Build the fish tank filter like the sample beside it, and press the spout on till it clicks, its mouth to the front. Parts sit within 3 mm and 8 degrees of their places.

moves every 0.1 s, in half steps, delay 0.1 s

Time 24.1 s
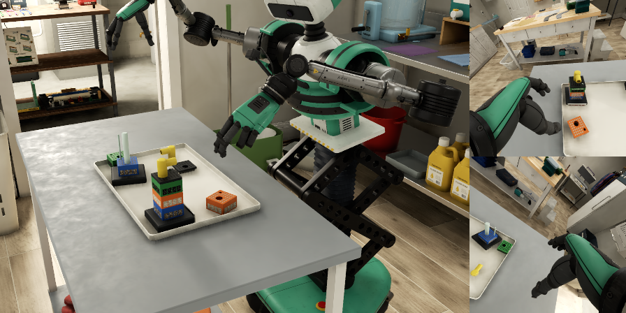C524 R425589650500600500410500457096t515488623i521606624m504606625r487607622l472604602e471591724 L501620530469592525562500579071t515497624i524410625m506410625r490459566l479461560e614599536

B503562499
B503562499
B503560499
B503557499
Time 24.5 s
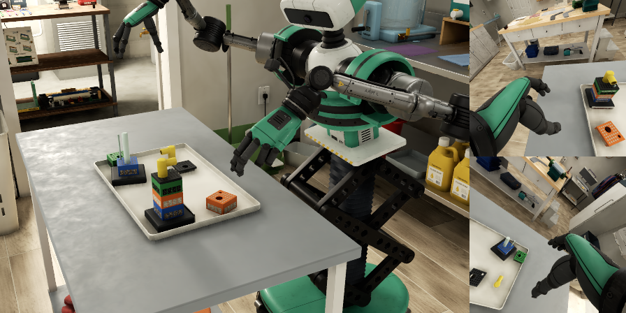C524 R434588629500600500409500458096t515488623i521606624m504606625r487607622l472604602e478591706 L509620509469592525562500578071t515497624i524410625m506410625r490459566l479461560e621599518

B503552499
B502545499
B502537500
B501528500
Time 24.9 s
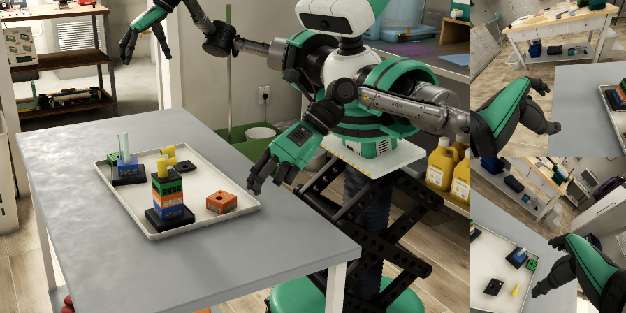C524 R441588609500600501409500458096t515488623i521606624m504606625r487607622l472604602e487591686 L516621489469592525562500578071t515497624i524410625m506410625r490459566l479461560e629599498

B501518500
hold
hold
hold
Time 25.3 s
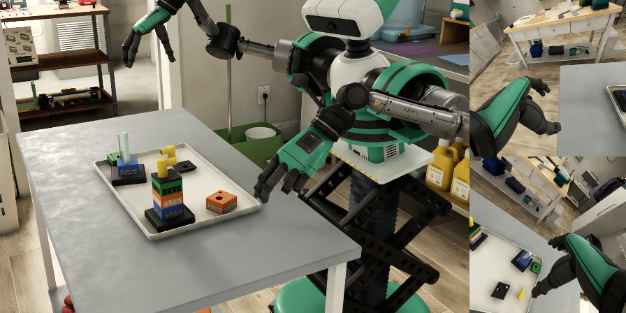C524 R444588603500600501409500458096t515488623i521606624m504606625r487607622l472604602e490591678 L519621483469591525562500578071t515497624i524410625m506410625r490459566l479461560e632598490

hold
hold
hold
hold
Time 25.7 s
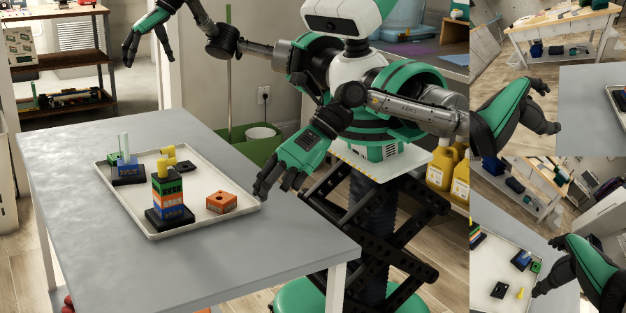C524 R443588604500600500409500458096t515488623i521606624m504606625r487607622l472604602e490591678 L519620484469592525562500578071t515497624i524410625m506410625r490459566l479461560e632599490

hold
hold
hold
hold
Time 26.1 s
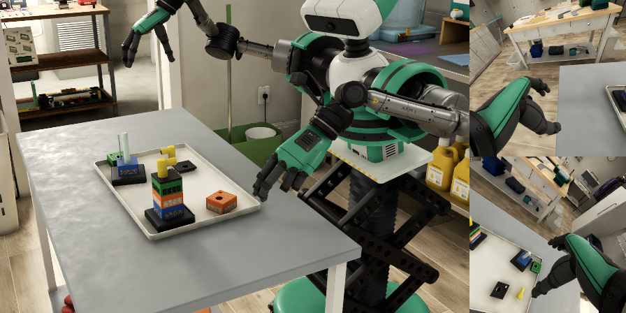C524 R443588604500600500409500458096t515488623i521606624m504606625r487607622l472604602e490591678 L518620484469592525562500578071t515497624i524410625m506410625r490459566l479461560e632599490

hold
R502502496499498498500
R506504491496498498500
R513508483494496495500
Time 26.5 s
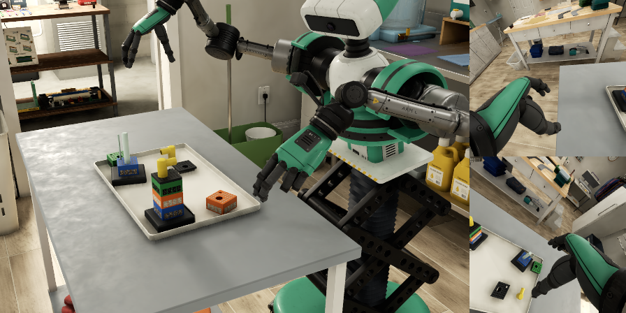C524 R444589603501600499410501457096t515488623i521606624m504606625r487607622l472604602e489592678 L519620484469592525562500578071t515497624i524410625m506410625r490459566l479461560e632599490

R517510475489494491500e501504504
R524514468486492488500e501504504
R529514462482490486500e500506503
R537516456480488483500e498510501
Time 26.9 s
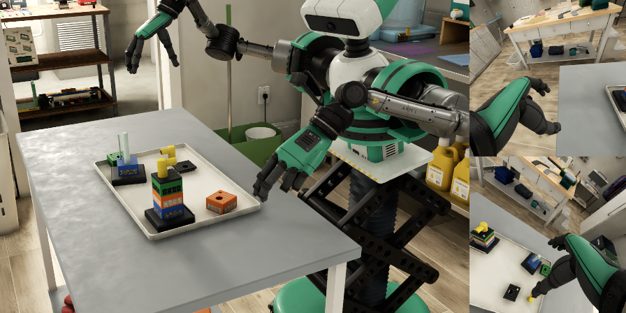C524 R449592597509599490412503452096t515488623i521606624m504606625r487607622l472604602e489593678 L519620484469592525562500578071t515497624i524410625m506410625r490459566l479461560e632598490

R543516451476488478500e498510501
R551516448476488473500e498514501
R560514446472488468500e498512501
R569510445470488462500e500516507
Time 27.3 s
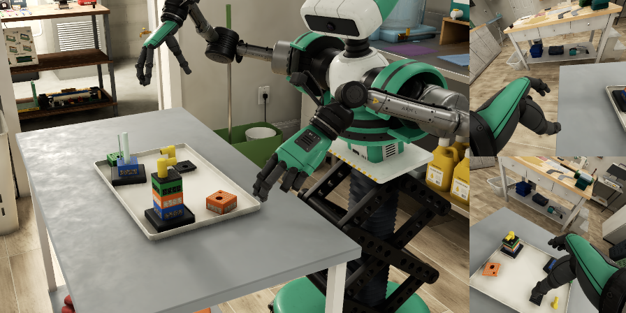C524 R458594587525594477417508445096t515488623i521606624m504606625r487607622l472604602e489595679 L518620484469592525562500578071t515497624i524410625m506410625r490459566l479461560e632599490

R576504445468488456500e500514507
R582498445466490450500e500518507
R584490449466492443500e500520507
R587480454467494435500e500520507
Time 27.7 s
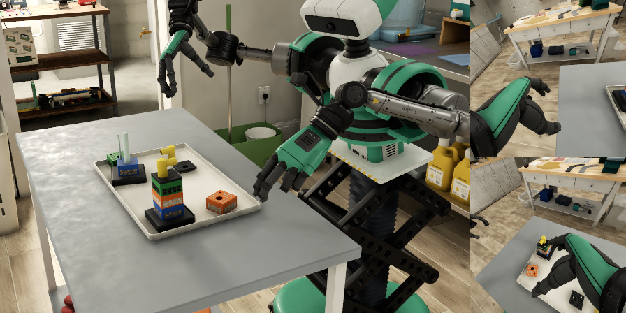C524 R475594574555574460426520435096t515488623i521606624m504606625r487607622l472604602e489598680 L518620484469592525562500578071t515497624i524410625m506410625r490459566l479461560e632599490

R584470459470496428500e501522509
R578458465471498422500e501522504
R568448470472500414500e502524506
R555444477476502406500e503524510
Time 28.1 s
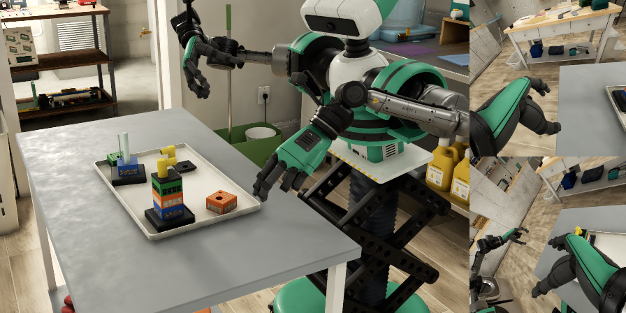C524 R493585565583527450444539427096t515488623i521606624m504606625r487607622l472604602e489602681 L518620484469592525562500578071t515497624i524410625m506410625r490459566l479461560e632598490

R537442483481504400500e503524510
R517442485487506393500e504526509
R494448485492506387500e504526505
R471456484499508380500e505522506
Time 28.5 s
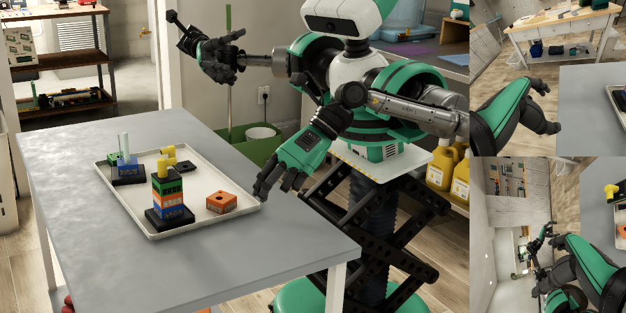C524 R499571561576460448478559422096t515488623i521606624m504606625r487607622l472604602e490607683 L518620484469592525562500578071t515497624i524410625m506410625r490459566l479461560e632599490

R445470476508510368500e501518502
R425478461517510357500e497506490
R418494449522506357500
R426502445523504365500
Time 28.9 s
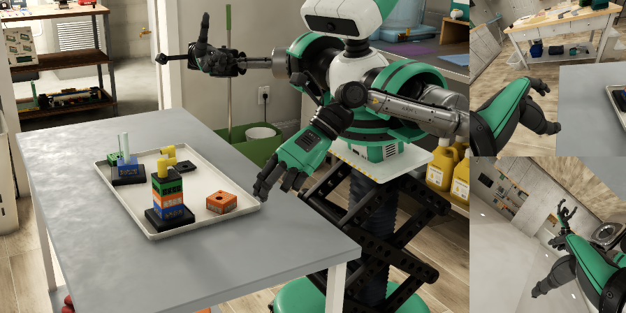C524 R484563555509420440533559426096t515488623i521606624m504606625r487607622l472604602e490610683 L518620484469592525562500578071t515497624i524410625m506410625r490459566l479461560e632599490

R437514447521504373500
R448520449518506378500
R457528452517506381500
R468538456514508383500e493462463
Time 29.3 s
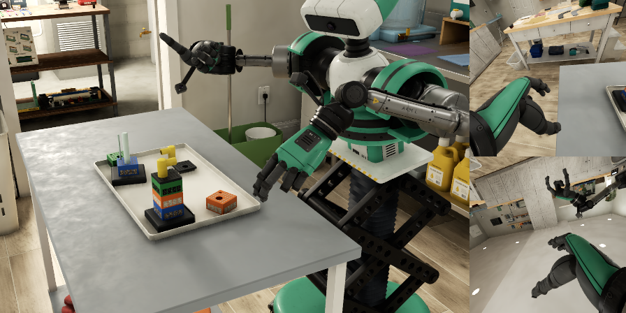C524 R469568544445452432569519430096t515488623i521606624m504606625r487607622l472604602e488606676 L519620484469592525562500578071t515497624i524410625m506410625r490459566l479461560e632598490

R477544462511512383500e495458466
R486550468508518385500e497458462
R497552475509522390500e500460466
R504554482507528394500e501460464
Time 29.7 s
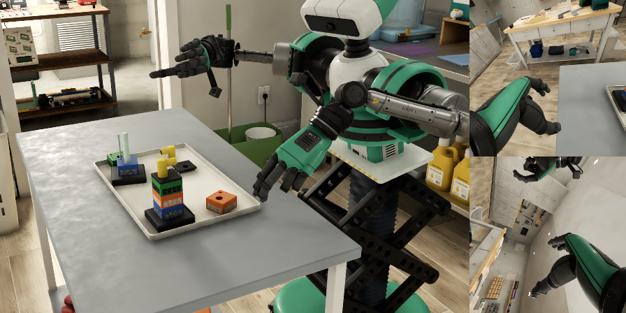C524 R464580536424515437557469424096t515488623i521606624m504606625r487607622l472604602e487598668 L519620484469592525562500578071t515497624i524410625m506410625r490459566l479461560e632599490

R512554489505534398500e504460468
R515554494502538402500e505462466
R520548500501544410500e508458467
R522548506500548416500e509460471
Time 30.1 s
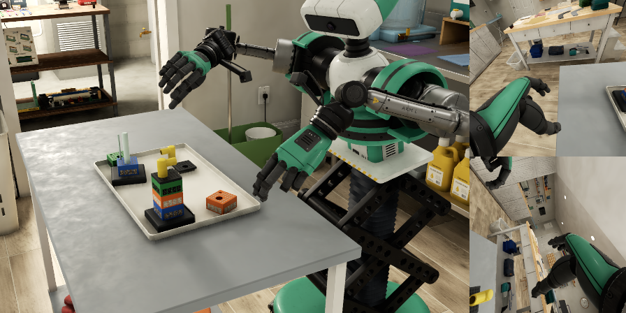C524 R467594534442568455504447415096t515488623i521606624m504606625r487607622l472604602e487590661 L519620484469592525562500578071t515497624i524410625m506410625r490459566l479461560e632598490

R522542513501554423500e510462470
R521538519501556430500e512460472
R523530521500560438500e516460474
R520530525500562446500e516462474
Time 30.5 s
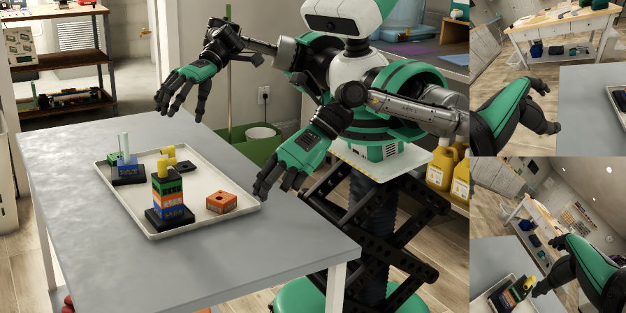C524 R472604538472592472446461425096t515488623i521606624m504606625r487607622l472604602e489582655 L518620484469592525562500578071t515497624i524410625m506410625r490459566l479461560e632598490

R520526527500562453500e516466474
R518520529499562461500e517466475
R516518533499562468500e516470478
R515510534500560473500e517470480
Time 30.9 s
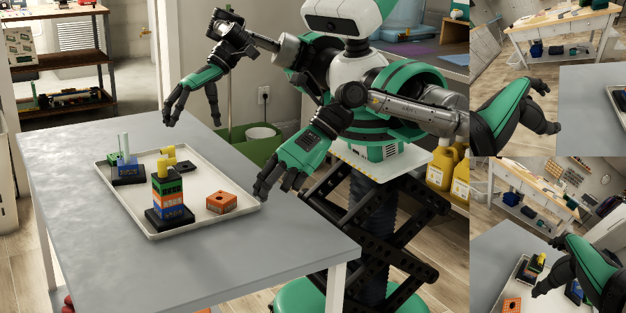C524 R477610544492597479410484459096t515488623i521606624m504606625r487607622l472604602e492575651 L518620484469592525562500578071t515497624i524410625m506410625r490459566l479461560e632598490

R513508535501558477500e517472483
R512504533501554484500e517474483
R512502533502552489500e515478484
R511502532501548492500e514482485
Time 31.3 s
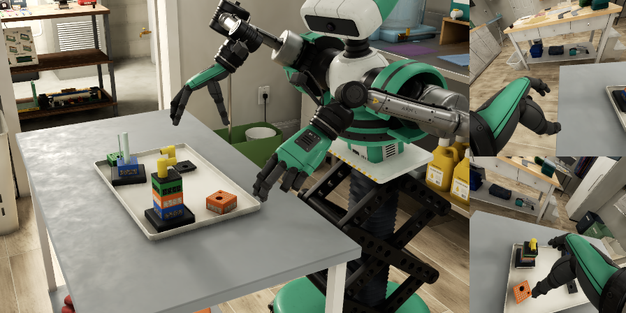C524 R480611551498598481400498498096t515488623i521606624m504606625r487607622l472604602e496569647 L519620484469592525562500578071t515497624i524410625m506410625r490459566l479461560e632599490

R510498530501544494500e515480487
R508496529500538497500e513482488
R507496527502534499500e512484489
R505496524503530500500e510488490
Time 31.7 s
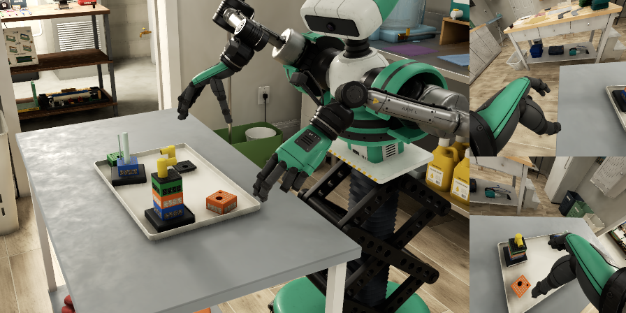C524 R482611558496598482404501529096t515488623i521606624m504606625r487607622l472604602e498566645 L519620484469592525562500578071t515497624i524410625m506410625r490459566l479461560e632599490

R504496519503524500500e509492491
R505496514501520502500e507494492
R504496512501516502500e506492495
R503498508501510502500
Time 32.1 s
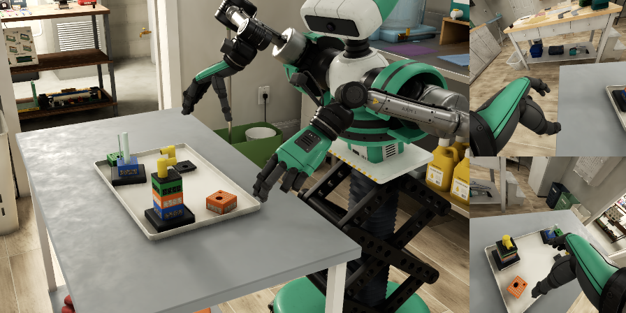C524 R483610561492598484411500545096t515488623i521606624m504606625r487607622l472604602e500564643 L518620484469592525562500578071t515497624i524410625m506410625r490459566l479461560e632599490

R502498506
hold
hold
hold
hold
